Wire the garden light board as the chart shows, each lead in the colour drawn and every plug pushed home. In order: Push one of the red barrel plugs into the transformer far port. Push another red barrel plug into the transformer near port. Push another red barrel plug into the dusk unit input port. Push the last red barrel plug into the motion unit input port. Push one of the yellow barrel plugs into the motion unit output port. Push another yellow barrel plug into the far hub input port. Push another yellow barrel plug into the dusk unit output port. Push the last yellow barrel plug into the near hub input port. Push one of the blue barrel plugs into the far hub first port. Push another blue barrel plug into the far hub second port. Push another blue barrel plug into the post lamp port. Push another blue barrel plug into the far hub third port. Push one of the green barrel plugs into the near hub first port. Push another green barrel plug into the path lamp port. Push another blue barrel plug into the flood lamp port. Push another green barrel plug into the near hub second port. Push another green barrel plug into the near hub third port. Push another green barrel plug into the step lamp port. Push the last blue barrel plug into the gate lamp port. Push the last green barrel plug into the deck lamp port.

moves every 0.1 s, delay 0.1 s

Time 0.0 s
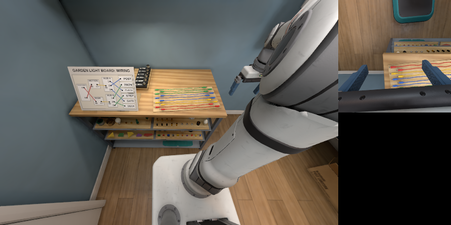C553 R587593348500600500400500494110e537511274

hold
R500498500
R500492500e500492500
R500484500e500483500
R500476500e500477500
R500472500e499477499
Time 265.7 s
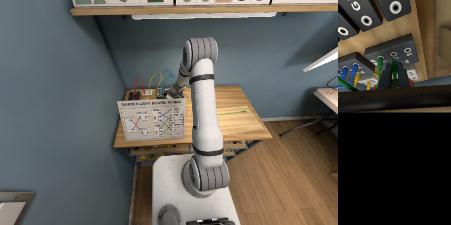C553 R489672406449585514473500404011e524546345

R500509499
R500510500
R500511500
R501513500500500499500
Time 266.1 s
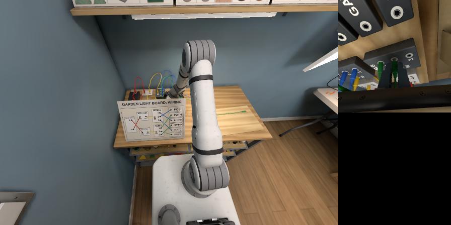C553 R489675406448584515473500404011e524548348

R501514500
R500513500
R499509500
R500506500
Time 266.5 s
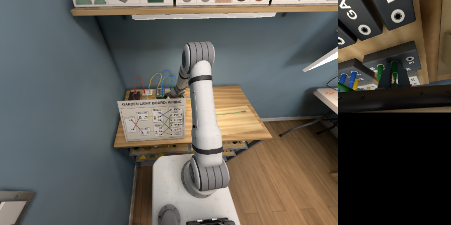C553 R489677406448584515473500404011e524550349

R500503500
R500502500
hold
hold
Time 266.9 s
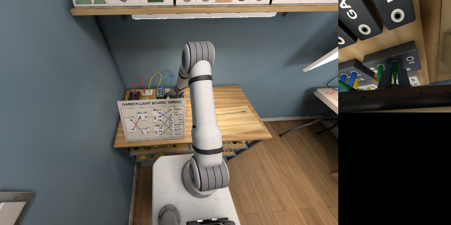C553 R489677406449585515473500404011e524549348

hold
hold
hold
hold
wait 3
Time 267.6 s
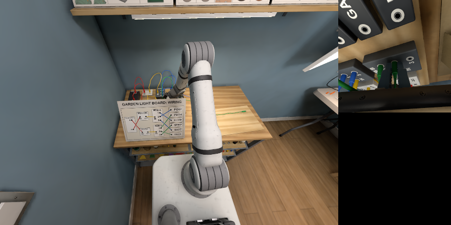C553 R489677406449585515473500404011e524549348

hold
hold
hold
hold
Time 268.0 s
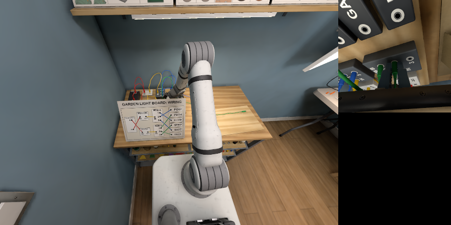C553 R489677406449585515473500404011e524549348

hold
hold
hold
hold
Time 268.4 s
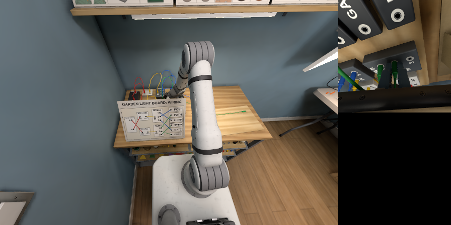C553 R489677406449585515473500404011e524549348

hold
R500500500500500500500
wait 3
R500500500500500500510
R500500500500500500508
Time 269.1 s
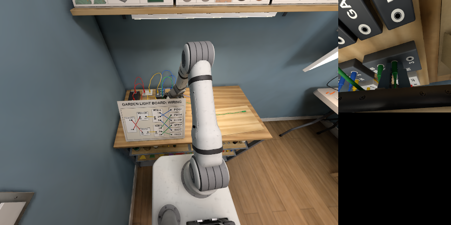C553 R489677406449585515473500404011e524549348

hold
hold
R502495499
R508482498
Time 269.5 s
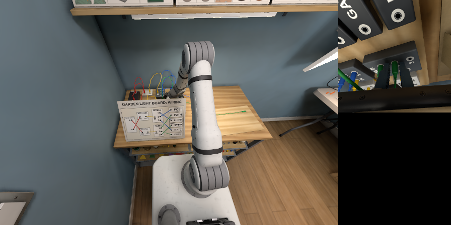C553 R489677406449585515473500404019e524549348

R518468497498502500500
R531458496492508500500
R541458497485515500500
R544464499479520501500
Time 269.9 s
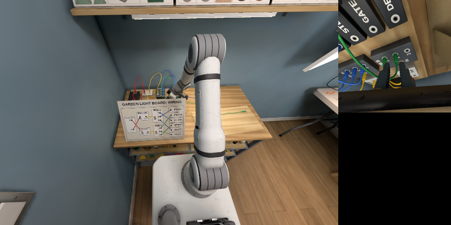C553 R497664404450585513466494406019e528542342

R543473499476523501500
R541481498474524501500
R538486495474524501500
R535491492475524502500
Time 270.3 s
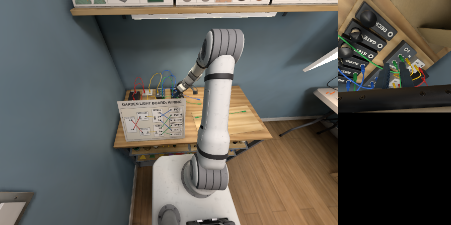C553 R516653403449586498437462433019e539538338

R533494490475524502500
R531497488475524501500
R529499487475524501500
R528501486475524501500
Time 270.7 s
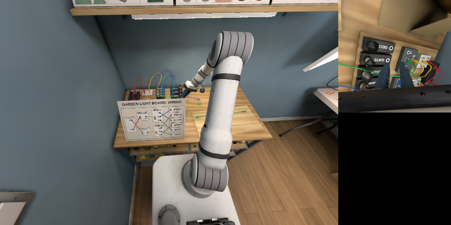C553 R527651399446583488423445468019e545539339

R528501486475524502500
R527502485475524502500
R526504485476524501500
R525505485476524501500
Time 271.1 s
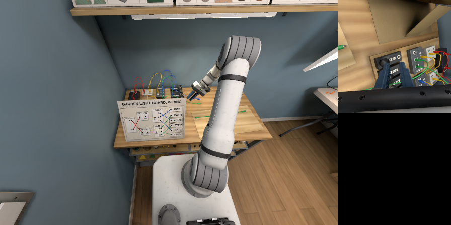C553 R538652393438576481422440516019e554543340

R526507485475524501500
R526509486475524502500
R526512487475524502500
R526515488476524502500
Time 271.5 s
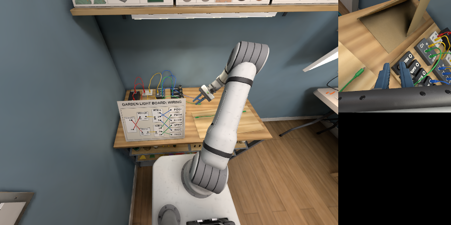C553 R548655387429567479436451559019e563547341

R527520489476524501500
R527525490476523501500
R527531492476523501500
R525536494478521501500
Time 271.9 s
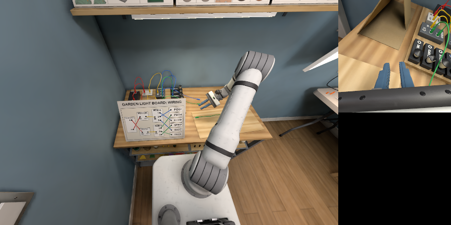C553 R559663383421558482462476589019e574556343

R522536496481518501500
R516530498487514501500
R511521499492509500500
R505511500
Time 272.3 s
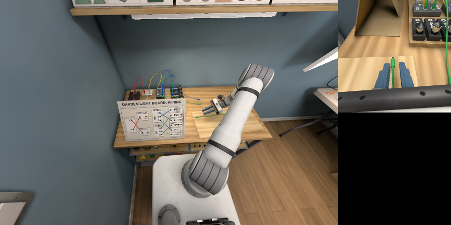C553 R567677381416553488485498599019e585569345

R501504500499501500500
hold
hold
hold
R500499500
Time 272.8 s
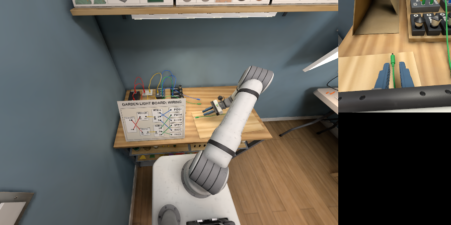C553 R568678381416553489487500599019e586571345

hold
R500498500
hold
hold
hold
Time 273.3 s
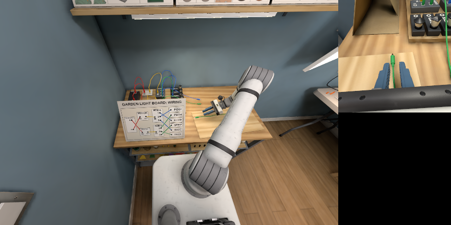C553 R568678382416553489487500599019e586571345

R490506497
R481512494
R476515492
R481514494
R487512496
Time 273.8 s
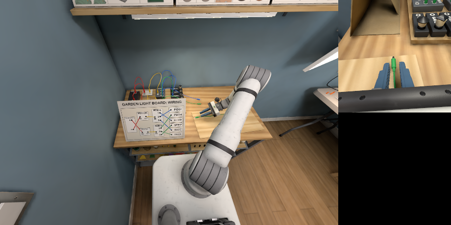C553 R562682380416553489487500599019e584571347

R491510497
R493510498
R495509499
R497506500
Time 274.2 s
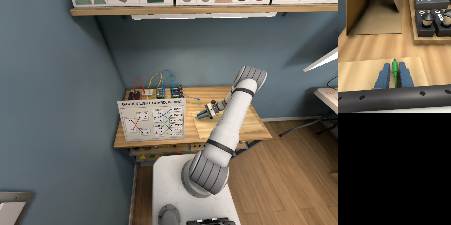C553 R557686379416553489487500599019e583573349

hold
hold
R500502500500500499481
hold
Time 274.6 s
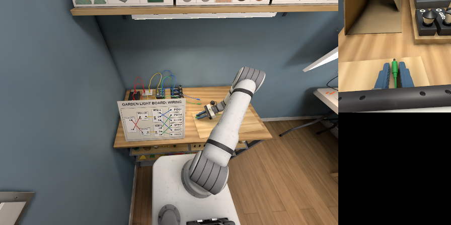C553 R557687379416553489487500599019e583574349

hold
hold
hold
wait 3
R501486501501500499500
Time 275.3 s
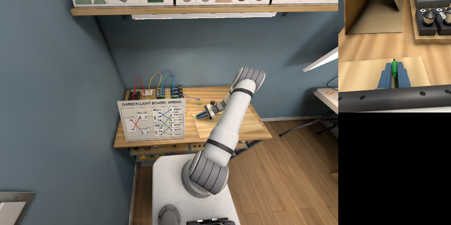C553 R556687379416553489487500599011e583574349

R502471501503499497500
R502458504513496495500
R501457507523493494500
R500462510529491493500
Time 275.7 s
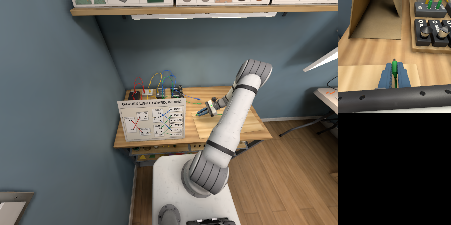C553 R557676380419558492483489598011e580564346

R499470510531491494500
R498477510532490494500
R498480511532490494500
R498481511532490494500
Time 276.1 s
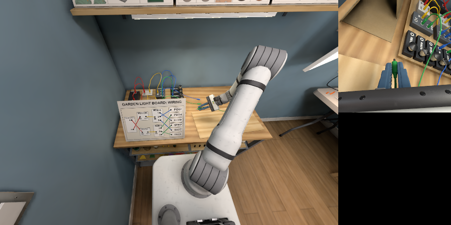C553 R556663384425566511466448578011e574547335

R498480511532491494500
R498480510533490494500
R496480510532489494500
R494482510532488494500
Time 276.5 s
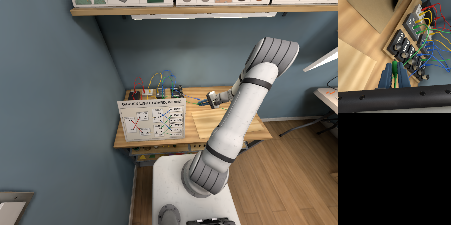C553 R556656388428564528453426548011e572541331

R493482511531487495500
R491483510530485494500
R489483510530484494500
R486484510529482494500
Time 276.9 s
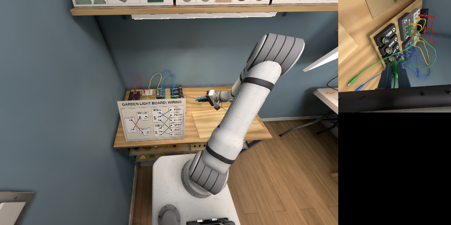C553 R553649392427555540441419504011e570538328

R484486509528481493500
R481488509526480492500
R478489508525478492500
R477492508523476491500
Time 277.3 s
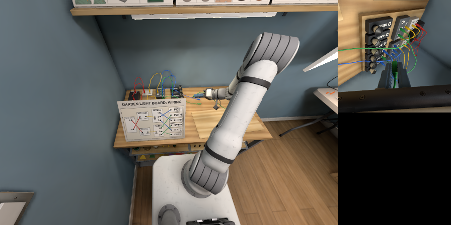C553 R546644396422548539438433459011e567538329

R475495508522475490500
R472498508520475489500
R469500507518474488500
R465503506517474487500
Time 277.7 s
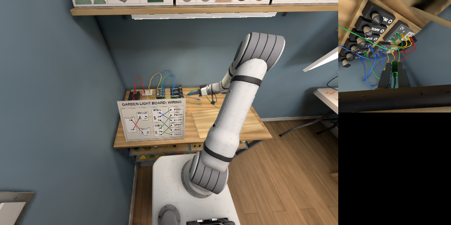C553 R535642399417550525452459423011e562539333

R461507504517475486500
R454513501516476484500
R448519499514479483500
R445526496509484482500
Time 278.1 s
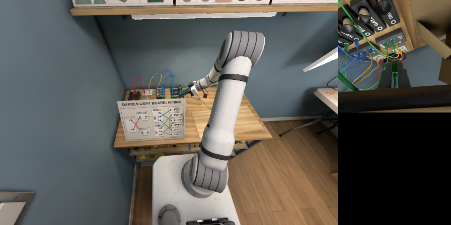C553 R519646401423564509477486404011e551539337

R446529493506489483500
R453527492504493486500
R461525492503495489500
R470524494502497491500
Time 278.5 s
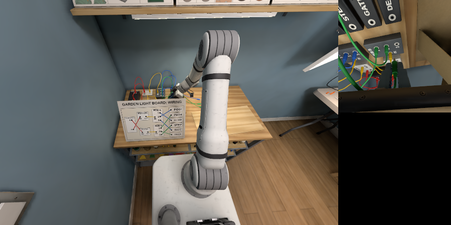C553 R498657399438578504491498400011e536538339

R477524496501499492500
R484523497501500494500
R489520498501500496500
R494513499
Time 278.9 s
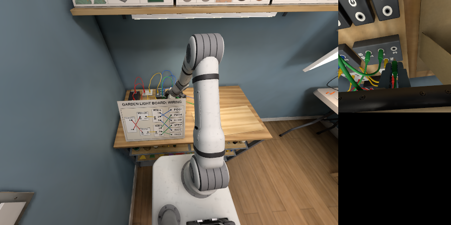C553 R490667397446584504493500400011e527541341

R498505500500500499500
hold
hold
hold
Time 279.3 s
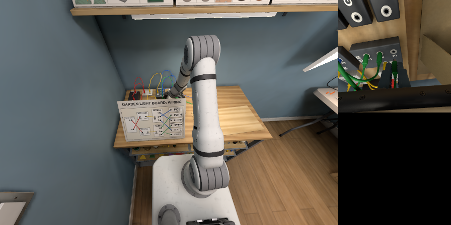C553 R489669397447585504493500400011e525543343

hold
R501504499
R501508500
R501510500
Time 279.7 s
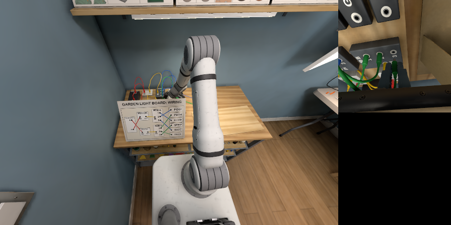C553 R489670397447585504493500400011e525543343

R501509500
R501509500
R500509500
R500510500
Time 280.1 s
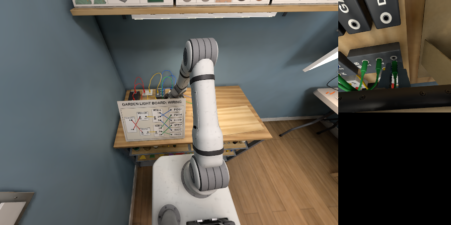C553 R489674397447585504493500400011e525546346

R500511499
R501513499
R501514499
R500513499
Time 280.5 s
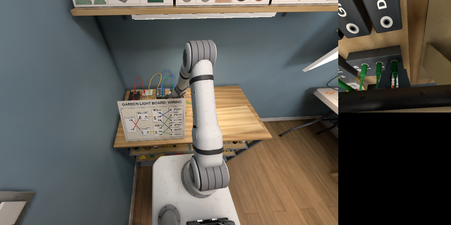C553 R489677398446584504493501400011e525548348

R500510499
R500506499
R500503499
R500502499
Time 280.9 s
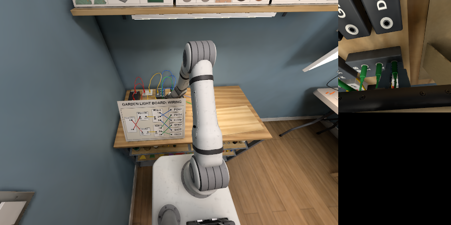C553 R489677397446584504493500400011e525548347

hold
hold
hold
R500500500500500500500
hold
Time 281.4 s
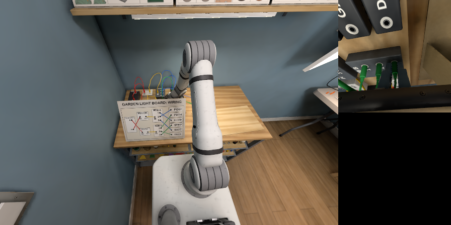C553 R489677397447585504493500400011e525548347

hold
hold
R500500500500500500510
R500500500500500500508
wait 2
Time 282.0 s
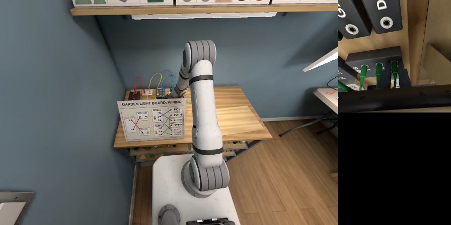C553 R489677397447585504493500400020e525548347

R503494500
R510481499
R520465498500500496500
R531453499499501488500
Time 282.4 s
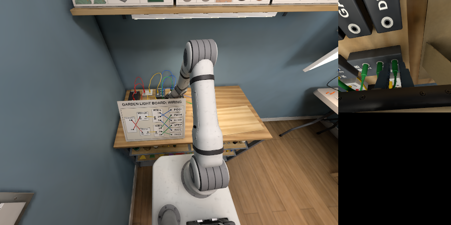C553 R490674397447585504493500400019e526546345

R540452500498501479500
R548461502497501471500
R553474505497502465500
R558489510497502463500
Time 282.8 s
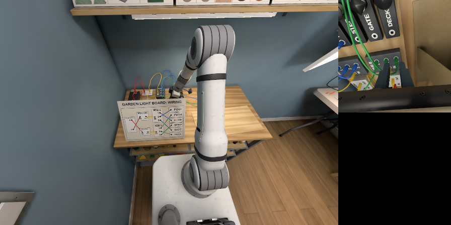C553 R505657397469595502492500400019e528533333

R561501513497502462500
R565511515496503462500
R565518516496503462500
R564527516496502463500
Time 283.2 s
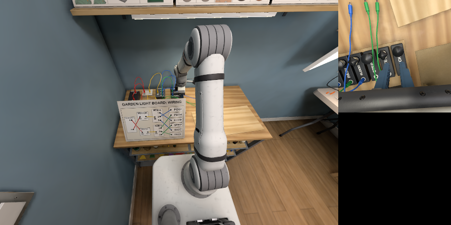C553 R529655401518598497489499401019e526535335

R559534515497501465500
R550541512497501469500
R538541509498501476500
R525534506499500483500
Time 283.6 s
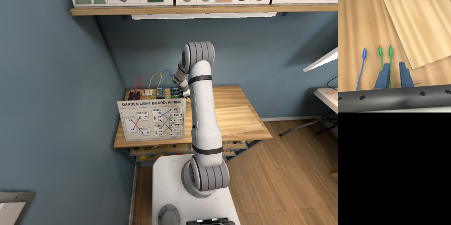C553 R553668406560579491486499401019e524552350

R514523503500500490500
R505511501500500495500
R502504500
hold
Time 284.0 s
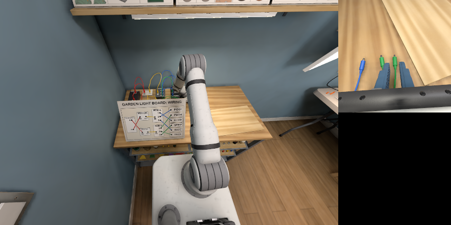C553 R560678408572568489485500401019e523565358

hold
hold
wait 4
R508508498500500501500
R517516497
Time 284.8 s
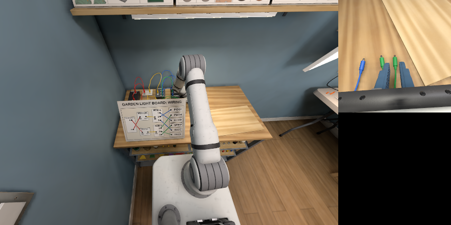C553 R560678408572568489485500401019e523565358

R520519497500501501500
R514515498
R507512499500500501500
R504512499
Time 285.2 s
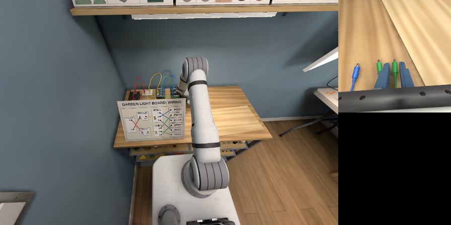C553 R566685407571569488484500401019e527568360

R502512500
R500511499
R499507500
hold
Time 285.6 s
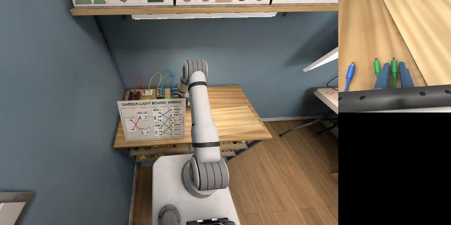C553 R567689407571570489485499401019e528571362

R500502500500500500481
hold
hold
hold
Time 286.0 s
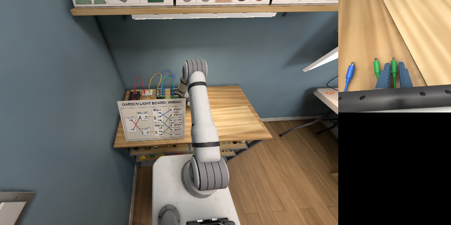C553 R567689407571569488485499401012e528572362

hold
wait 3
R498488500501500506500
R496472499502500513500
R493453499504501522500
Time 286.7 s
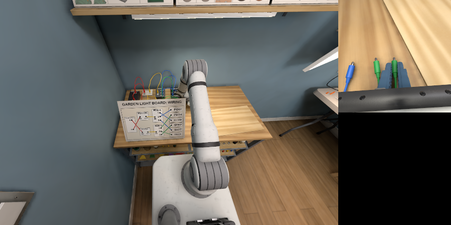C553 R567688406570571489485499401011e528570361

R490445498505502529500
R487444499506503532500
R485446498507504533500
R483449498507504534500
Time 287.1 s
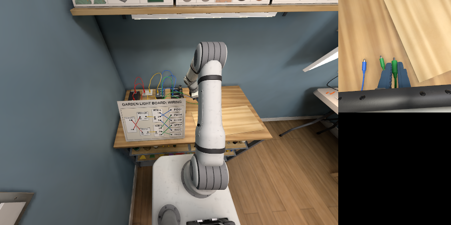C553 R563669406541591493482501402011e536547347

R482450499507504534500
R479452499507504534500
R475452499508504534500
R467451500508505534500
